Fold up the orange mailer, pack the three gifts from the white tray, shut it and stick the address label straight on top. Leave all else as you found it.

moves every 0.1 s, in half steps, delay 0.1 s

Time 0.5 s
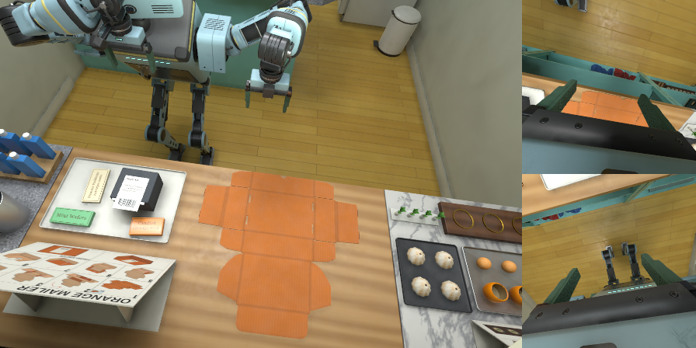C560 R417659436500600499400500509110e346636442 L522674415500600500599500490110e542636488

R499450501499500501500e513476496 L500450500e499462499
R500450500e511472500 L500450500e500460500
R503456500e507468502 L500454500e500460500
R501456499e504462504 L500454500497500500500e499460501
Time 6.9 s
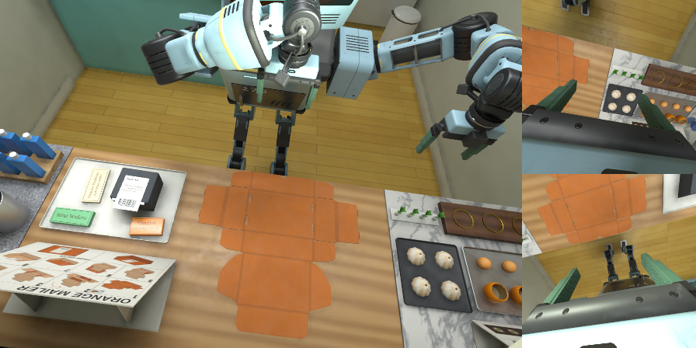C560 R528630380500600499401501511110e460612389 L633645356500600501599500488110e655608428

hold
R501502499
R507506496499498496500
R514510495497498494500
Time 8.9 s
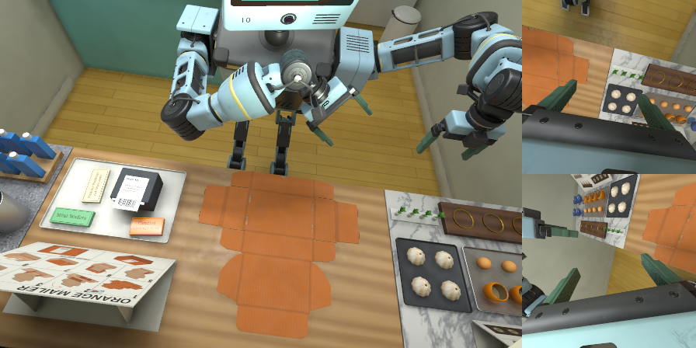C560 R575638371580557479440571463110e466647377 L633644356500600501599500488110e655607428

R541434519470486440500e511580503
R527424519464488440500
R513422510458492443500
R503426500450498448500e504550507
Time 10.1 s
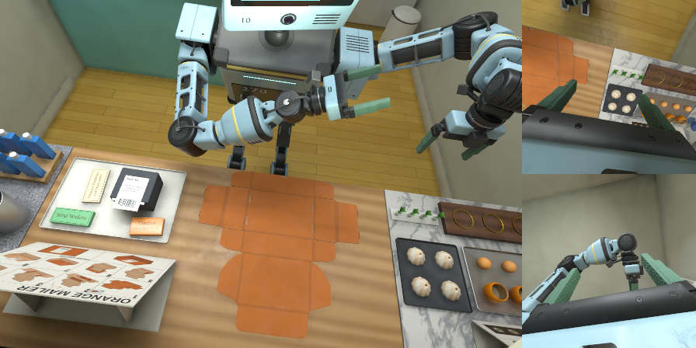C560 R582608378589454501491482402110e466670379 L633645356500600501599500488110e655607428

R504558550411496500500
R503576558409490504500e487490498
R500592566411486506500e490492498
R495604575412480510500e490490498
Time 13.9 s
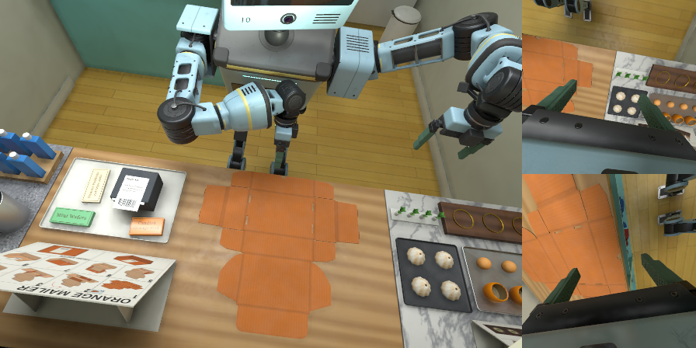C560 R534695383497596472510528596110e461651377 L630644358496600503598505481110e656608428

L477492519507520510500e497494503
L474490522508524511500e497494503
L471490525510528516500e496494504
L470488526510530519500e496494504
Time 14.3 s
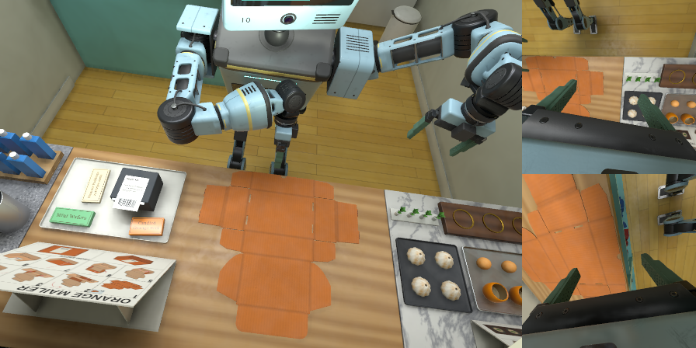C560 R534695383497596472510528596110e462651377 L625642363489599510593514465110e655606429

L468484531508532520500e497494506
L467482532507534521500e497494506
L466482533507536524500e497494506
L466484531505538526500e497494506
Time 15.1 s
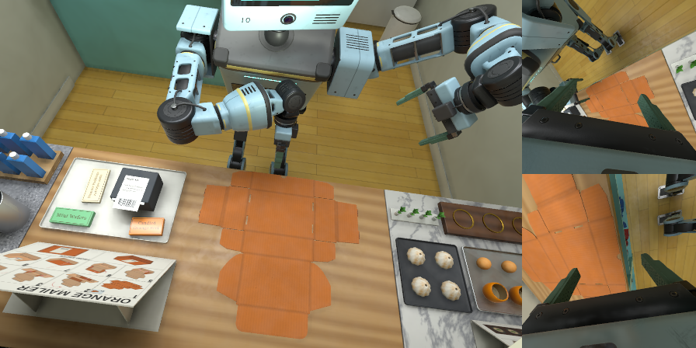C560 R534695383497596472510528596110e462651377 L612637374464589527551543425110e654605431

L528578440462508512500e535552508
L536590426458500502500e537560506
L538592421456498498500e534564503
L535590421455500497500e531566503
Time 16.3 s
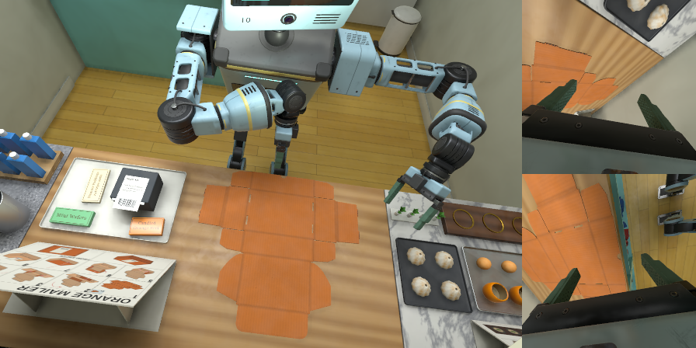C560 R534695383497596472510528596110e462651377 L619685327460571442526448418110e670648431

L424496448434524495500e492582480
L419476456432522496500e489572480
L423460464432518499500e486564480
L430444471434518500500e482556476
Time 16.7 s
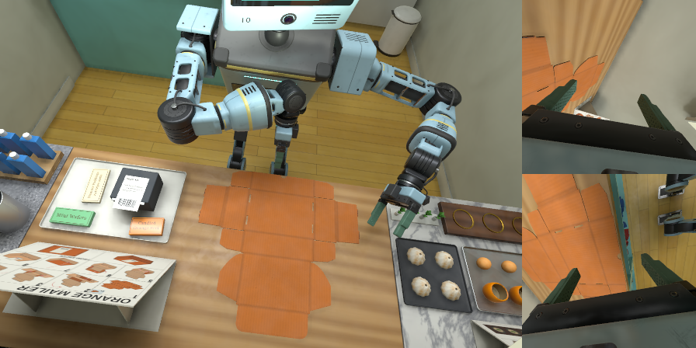C560 R534695383497596472510528596110e462651377 L602684317450538422511414451110e669665426

L434432478435516502500e482550476
L437426486438516502500e479544470
L434426500441518502500e476540467
L429428513441520502500
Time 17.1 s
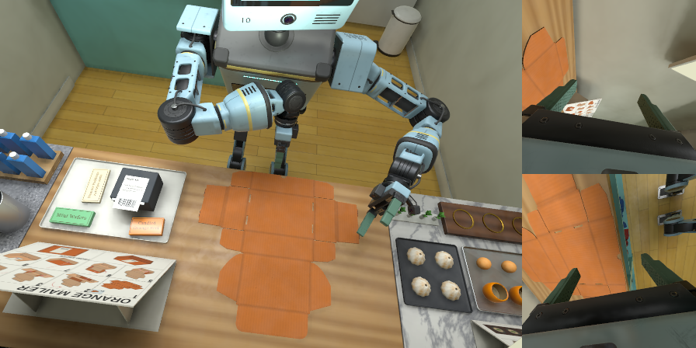C560 R534695383497596472510528596110e462651377 L587669312440499420507400496110e665677420

L423434527441524499500e474532464
L417440541442526498500e471528461
L406446558439532495500e467528457
L407458565442532492500e465524458
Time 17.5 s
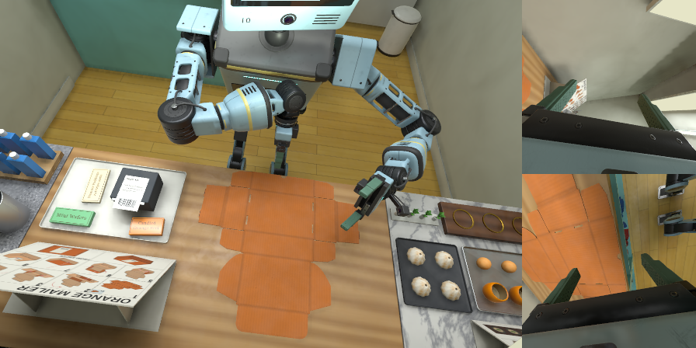C560 R534695383497596472510528596110e462651377 L570654319426468440509408538110e659684412

L414474567448532489500e467516460
L418486568449532485500e468508459
L426502564451530481500e472502460
L434516556455528477500e474496461
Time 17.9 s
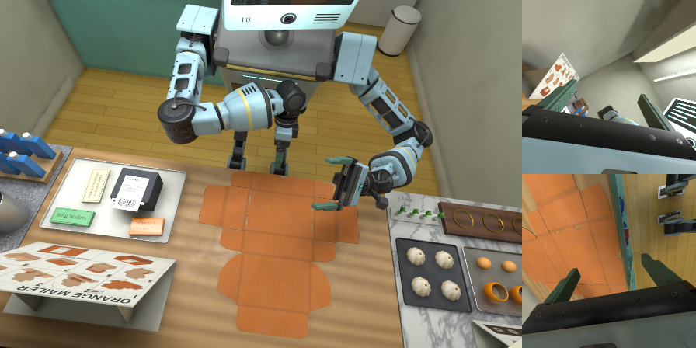C560 R534695383497596472510528596110e462651377 L550649334412459476514429569110e651688403

L444528546458524474500e475490463
L451538536459522470500e478486466
L457546528464520466500e478484466
L464552518467518463500
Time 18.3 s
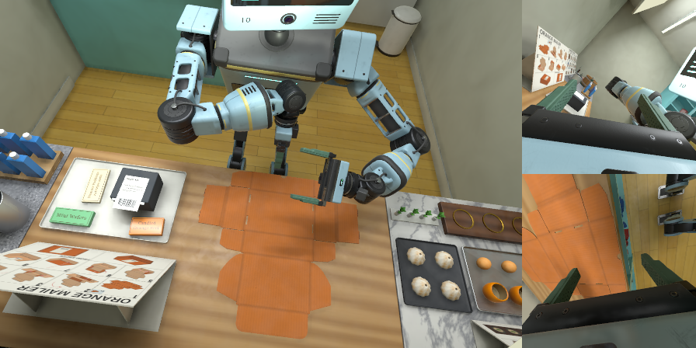C560 R534695383497596472510528596110e462651377 L538656343403476504515451586110e646686395

L472558511468518464500
L482560504469516463500e481476471
L487562498472512460500e483478474
L493562493475510460500
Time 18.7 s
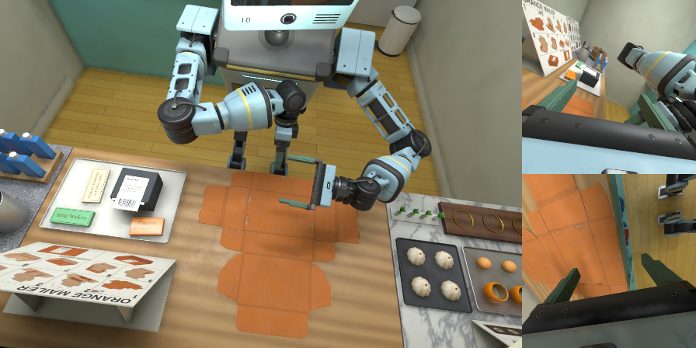C560 R534695383497596472510528596110e462651377 L532669345402506518515468593110e641681388

L500560489476510461500
L506556483476508461500
L510554479479506462500e483478480
L514548478481506463500
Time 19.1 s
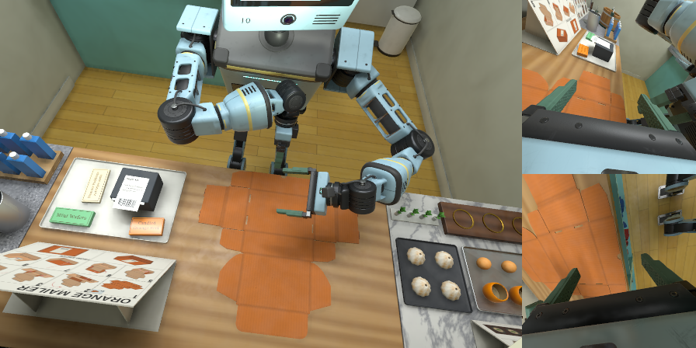C560 R534695383497596472510528596110e462651377 L532682342410538521514481597110e638675383

L519542473482504464500
L523536472483502469500
L524532473485500470500
L523528475486500472500
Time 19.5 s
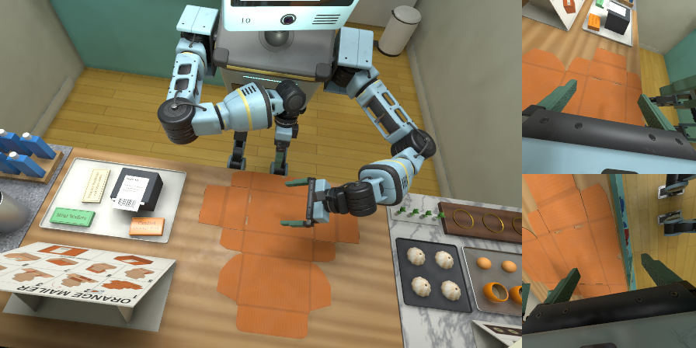C560 R534695383497596472510528596110e462651377 L536691337423562517513490599110e635671379

L524522473488500473500
L523520475490500476500
L520516478490498479500e490492493
L519510479492498483500
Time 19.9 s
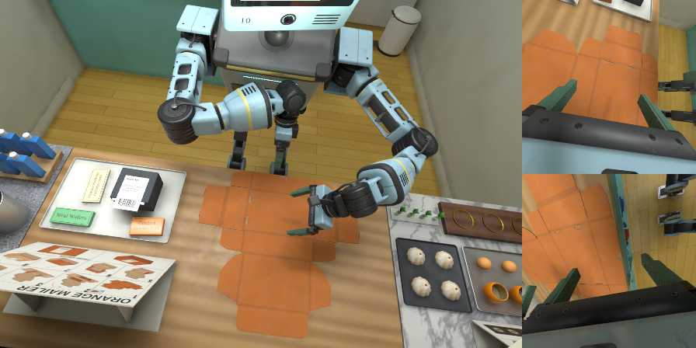C560 R534695383497596472510528596110e462651377 L542696331437577511512496599110e633666377

L517508483493498484500
L514506486493498487500
L510504490496500490500
L507502493497500494500
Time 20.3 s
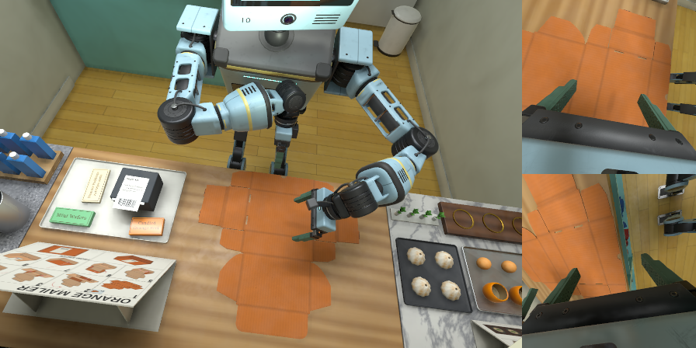C560 R534695383497596472510528596110e462651377 L545698328446584506510500599110e632664376

L504502496
hold
hold
R500522500500500500480e497500500 L491522503500500500460
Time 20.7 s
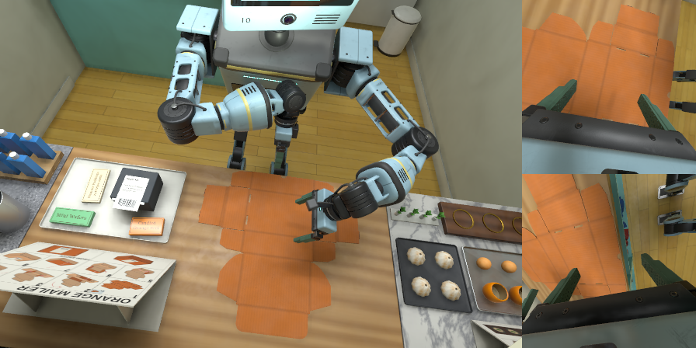C560 R534695383497596472510528596110e462651377 L546698327447585505510500599110e631664375

R503546500e500498500 L483544503500500500460
R503554500e503506500 L479554501501500499460
R503552500 L480552500500500500460
R503550500 L480552503500500500460
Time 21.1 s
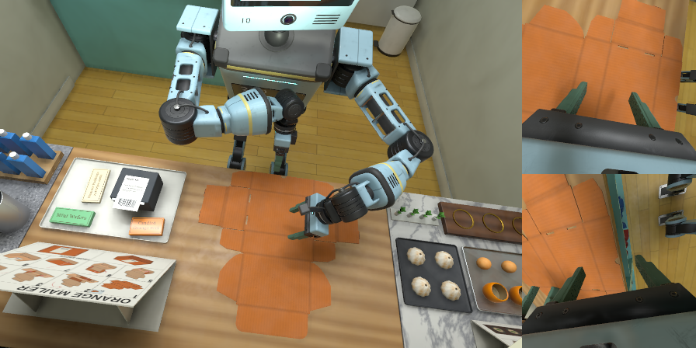C560 R534705383497596472510528595090e462652377 L542708327448585506510500599069e630667375

R501550501 L480550503500500500460
R501552501 L480550503500500500460
R500548500 L480550503500500500468
R500530500 L487542501
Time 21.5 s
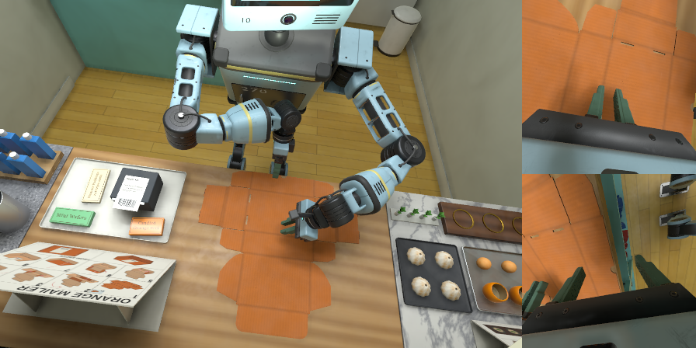C560 R535716383497596472510528596090e462658377 L538719328448585506510500599011e627673374

L496530501
L501524499
R500498500501500501500 L501522501
R500500500 L503518514
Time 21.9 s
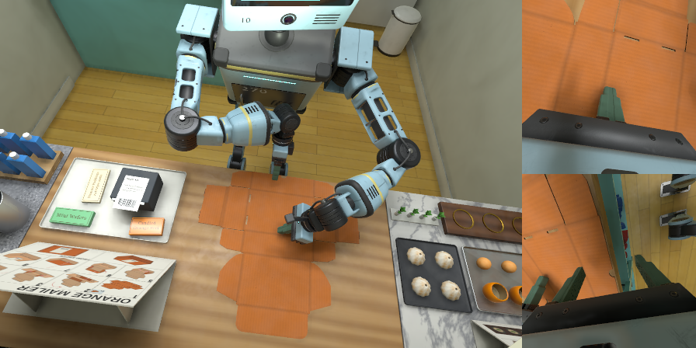C560 R535718383497596472510528595090e462660377 L537725328448585506510500599000e625676375

L504518530
R500514500 L504518541
R500526500 L505518545
R500532500 L505518545
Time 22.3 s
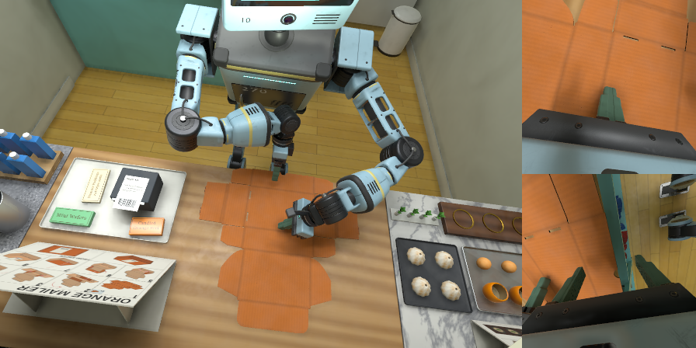C560 R535720383497596473510527596090e463661377 L537725333447584504510502600000e628677376

R501530499 L504518544
R500518500 L502518531
hold
hold
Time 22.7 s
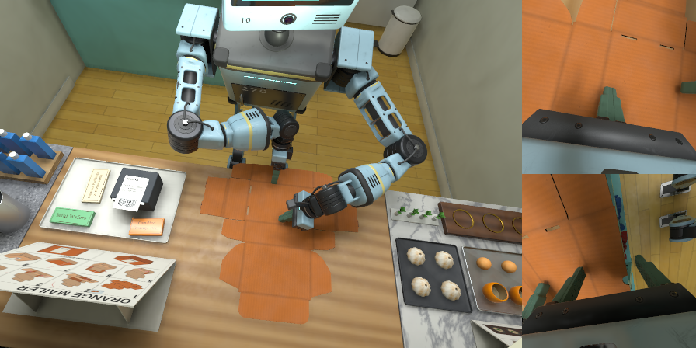C560 R535726383497596473510527596090e463664378 L538725338447585504510502599000e632677379

hold
R495502480500498497500
R491502465500496497500
R493490473507496499500
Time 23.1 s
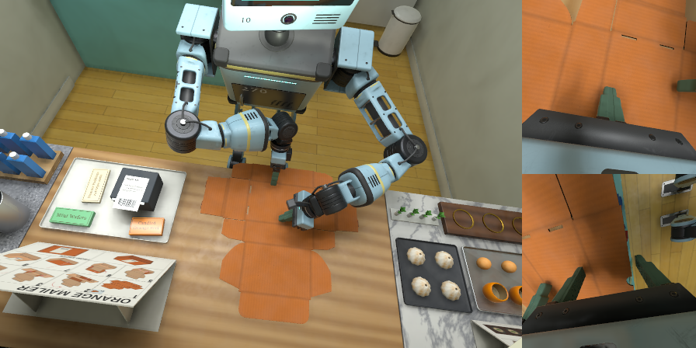C560 R534726380498596473509527596090e461664378 L538725338447584504510502599000e632677379

R499474487516498496500
R497466486517500489500
R496468479514500480500
R495470472513500476500
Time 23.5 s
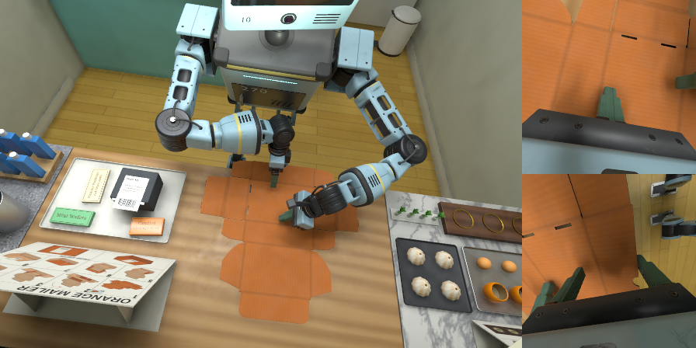C560 R534720378504599484508516598092e456663378 L538725338446584504510502600000e632677379

R496472465514500475500
R498476458513500473500
R499482459510498476460
R499492476507498485460
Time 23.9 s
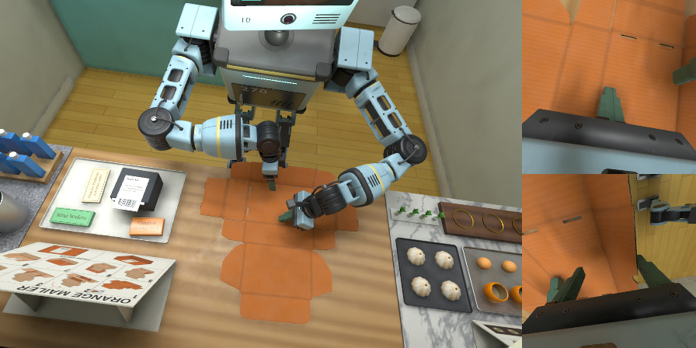C560 R533715373523597496509502600091e445665380 L538725338447584503510502600000e632677379

R499504490500500492460
R499512496499502496460
R499512499497502497460
R499518499497502497460
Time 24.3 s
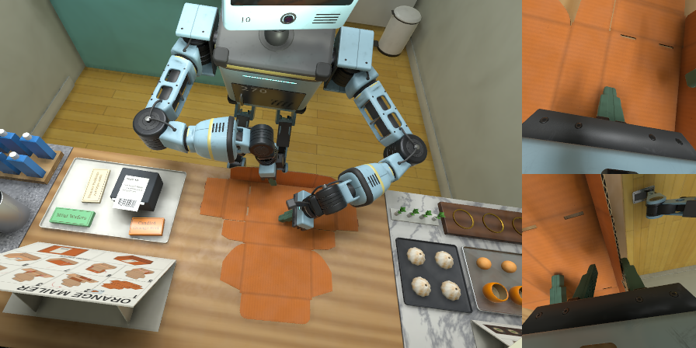C560 R533713372529596499508499600044e441667381 L538725338447584503510502600000e632677379

R500512500499500496471
R500510503499500496500
R500510503499500496500
R501512504500500494500
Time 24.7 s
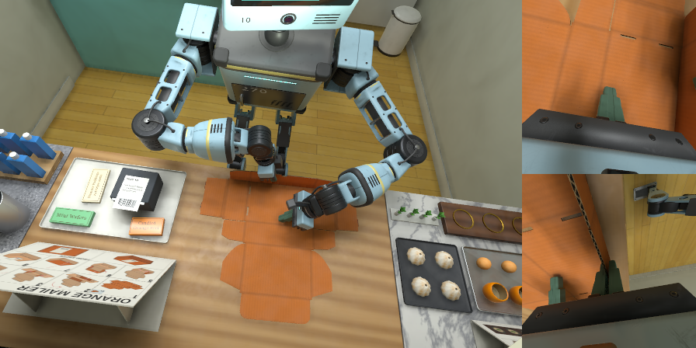C560 R533715372532595497508500600003e439669382 L538725338447584504510502600000e632677379

R500514506500502494500
hold
hold
hold
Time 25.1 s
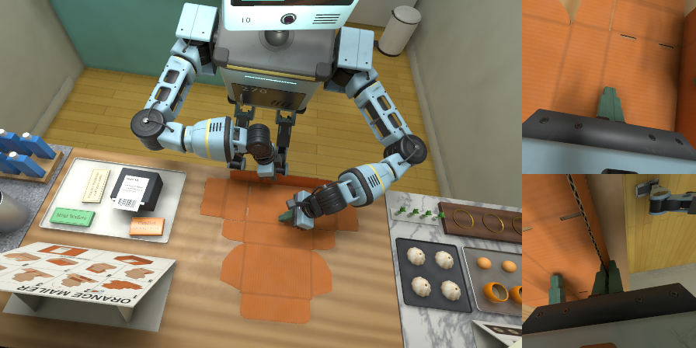C560 R533715372533594496508502600003e438669382 L538725338446584504510502600000e632677379

R499512504 L501492510
R499508501 L504468504
R499508490 L515466472506502500500
R497508477 L529486441511506503500
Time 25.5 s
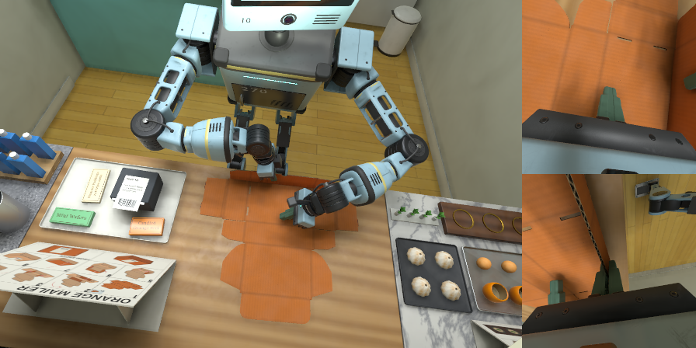C560 R533715372534594496508501600003e438670382 L539721338447585506510500599000e632676378

R499508467 L535498427514508503500
R500508466 L535500424513506502500
R499508467 L536500426511506500500
R499508470 L536498428510506502500
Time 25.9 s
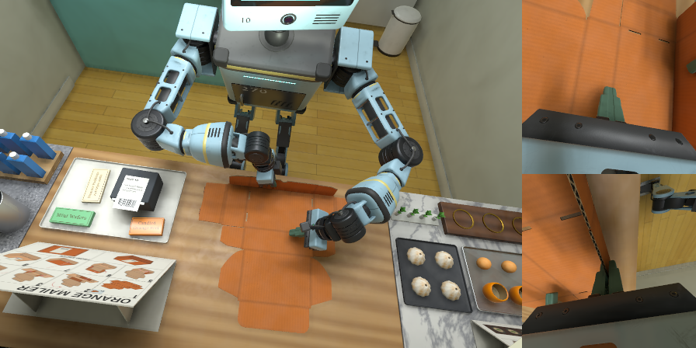C560 R533715366534594497508500600003e438670382 L547720323446583517515490598000e626675375

R500508472 L532498435510506502500
R500508475 L528500442508504500500
R499508479 L523504452506502500500
L513516473503502500500
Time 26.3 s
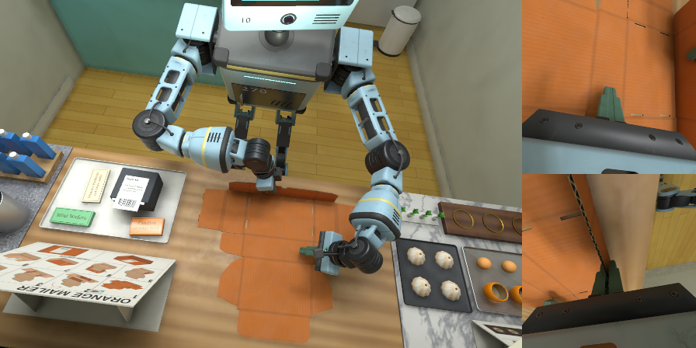C560 R533715360534594497509500600003e440669382 L553720310446580525520483597000e613672368

R500508497 L503528492
L501534499
R500498497 L501530499
R500466494
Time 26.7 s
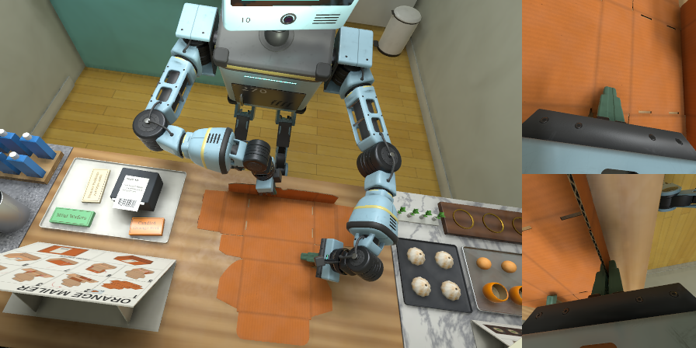C560 R533715359534594497509500600003e440669382 L554725308446580526521482596000e606673367

R499434487e500460494 L500512500
R499422476e502450493
R499424467
R499428456
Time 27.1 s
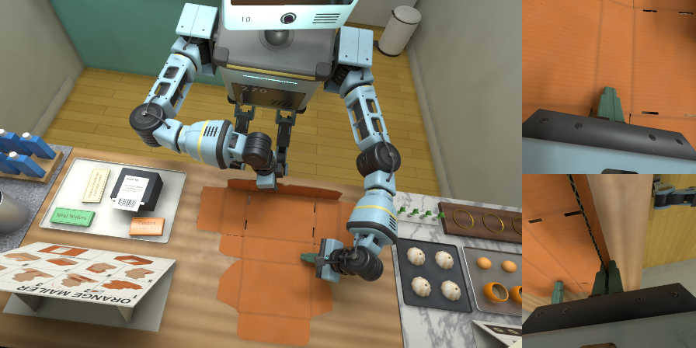C560 R532702357534594498508499600003e440662381 L554725308446580526521483596000e606673367

R498432446
R498438438
R497446431
R497456425
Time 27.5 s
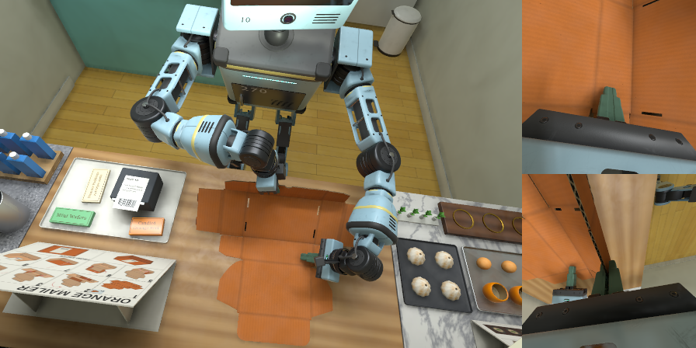C560 R531687346534594499508498600003e444654379 L554725308446580526521483596000e606673367

R497468431496502499500
R499486456
hold
hold
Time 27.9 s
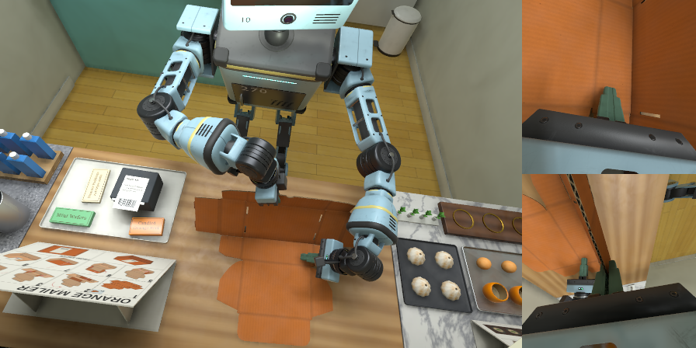C560 R530680336534594499507498600003e450649378 L554725308446580526521483596000e606673367

R507522524 L499482501
R509540555 L494456506
R508552565 L479452515493496498500
R506552564 L464470529489492497500
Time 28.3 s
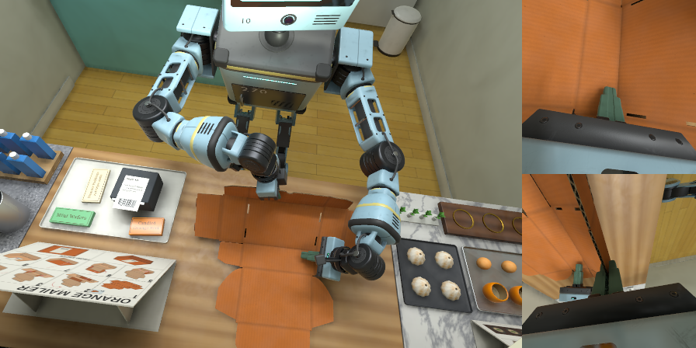C560 R531686343534594497509500600003e446652379 L553719308446580525520483597000e608671367

R506560558 L456486538487490498500e552498516
R504566550 L450496540486490497500
R504572538 L450500540486490497500
R504576533 L451504542487490498500
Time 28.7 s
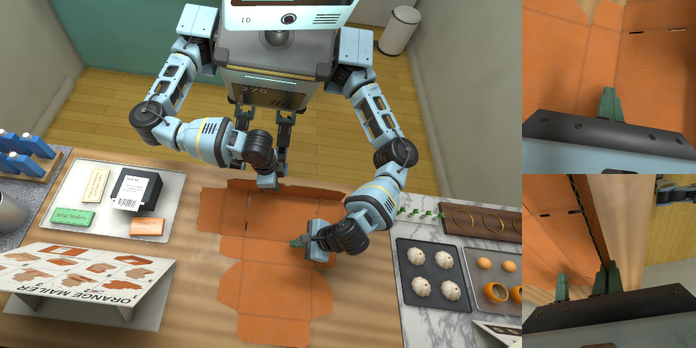C560 R532699355534594497508501600003e441659380 L543716316447584512513494599000e619670370

R503578523 L468520542490494498500
R503576514 L487538541494498500500
R500548506 L498542524
R500516503501500499528 L500538506
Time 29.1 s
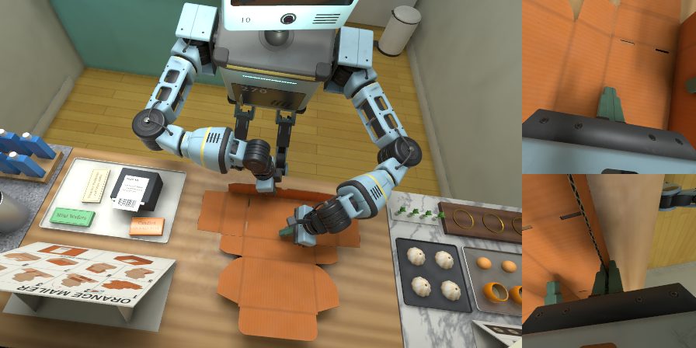C560 R533715359534594496508501600003e440668382 L537722325448585504509500600000e624673373

L500534500
R501504499 L500534500
R504488490500500494500 L501532501
R510478485500500489500
